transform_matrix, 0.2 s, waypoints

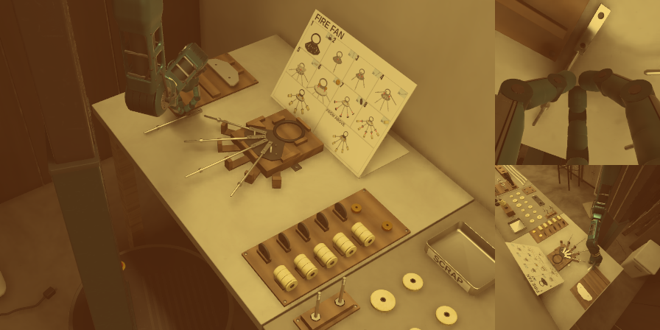R 192 272 54, -1 5 -100, 32 -95 -5, 4, tips 0 -11 153, 9 5 152, -8 5 152. Base. Camera -40 -1200 1324, 20 67 -71, 96 -27 1
matrix: 0.947 0.321 -0.007 0.192 0.321 -0.946 0.048 0.272 0.008 -0.047 -0.999 0.054; gripper: 0.004; thumb: 0.000 -0.011 0.153; index: 0.009 0.005 0.152; middle: -0.008 0.005 0.152
base: 0.000 0.000 0.000

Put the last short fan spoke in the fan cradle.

matrix: 0.947 0.320 -0.011 0.161 0.320 -0.946 0.049 0.270 0.006 -0.050 -0.999 0.064; thumb: 0.000 -0.010 0.153; middle: -0.009 0.005 0.152
base: 0.000 0.000 -0.001
